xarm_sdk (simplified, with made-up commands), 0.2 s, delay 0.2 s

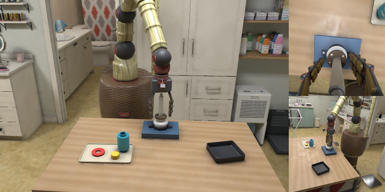R 504 215 970, 0 0 -100, 8 -100 0, 76. Base. Camera 1662 164 1545, -92 -2 -39, -2 100 -1
arm.set_servo_cartesian([503.6, 214.7, 969.9, 179.9, 0.1, 4.4])
arm.set_gripper_position(491)
base.move(0.0, 0.0, 0.0)

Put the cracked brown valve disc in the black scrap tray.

arm.set_servo_cartesian([503.6, 214.9, 970.3, 179.9, 0.0, 4.4])
arm.set_gripper_position(330)
base.move(0.0, -0.1, 0.0)
